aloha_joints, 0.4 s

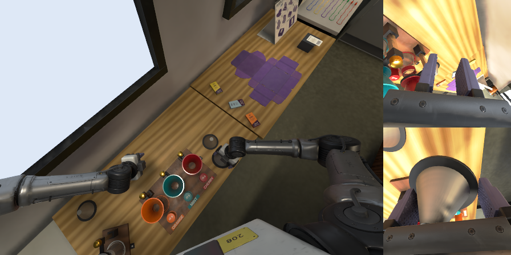R joints 22 53 -74 111 47 -61 -58, 277 -227 155, -8 19 -98, -89 -45 -2, 91. L joints 82 41 -134 125 14 -53 -163, 393 162 287, 45 -23 -86, 85 -19 49, 32. Torso joints 639. Base. Head -20 69. Camera 213 -19 962, 34 -12 -93, -34 -94 0
[1.430, 0.712, -2.342, 2.186, 0.239, -0.918, -2.845, 0.34, 0.384, 0.921, -1.300, 1.938, 0.823, -1.059, -1.010, 0.97, 0.639, 0.000, 0.000, 0.000, -0.349, 1.200]

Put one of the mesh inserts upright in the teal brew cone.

[1.286, 0.860, -2.220, 2.217, -0.134, -0.805, -2.699, 0.34, 0.503, 0.926, -1.235, 2.032, 1.170, -1.236, -0.997, 0.94, 0.639, 0.000, 0.000, 0.000, -0.348, 1.200]
